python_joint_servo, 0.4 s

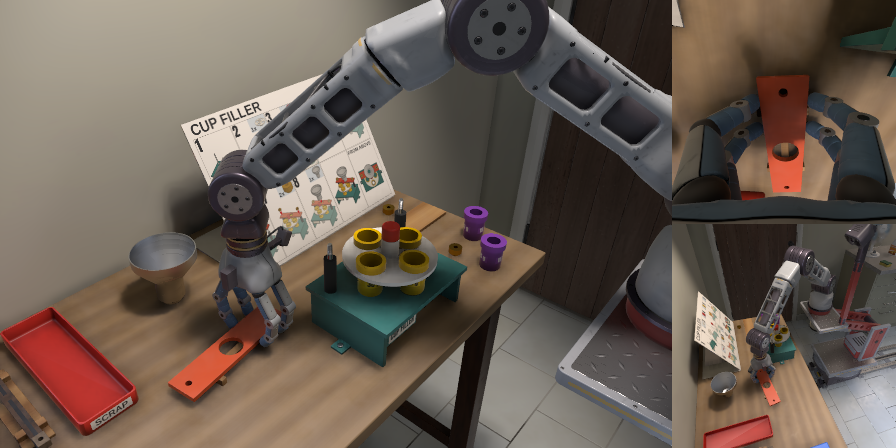R joints -40 50 82 0 48 -148, 798 420 23, 0 0 -100, -99 -14 0, 51, tips 19 -33 147, 18 34 147, -18 34 147, -18 -34 147. Torso joints 374. Base. Camera 236 836 657, 57 -61 -55, -74 -68 -1
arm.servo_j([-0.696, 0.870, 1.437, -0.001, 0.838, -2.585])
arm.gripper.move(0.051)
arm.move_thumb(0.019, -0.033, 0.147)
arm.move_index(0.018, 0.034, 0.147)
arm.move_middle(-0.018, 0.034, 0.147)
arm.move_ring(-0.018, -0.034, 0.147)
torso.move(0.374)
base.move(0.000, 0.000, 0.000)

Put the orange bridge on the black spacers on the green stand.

arm.servo_j([-0.696, 0.855, 1.436, -0.001, 0.853, -2.584])
arm.gripper.move(0.031)
arm.move_thumb(0.019, -0.002, 0.137)
arm.move_index(0.018, -0.008, 0.130)
arm.move_middle(-0.018, -0.008, 0.130)
arm.move_ring(-0.018, 0.008, 0.130)
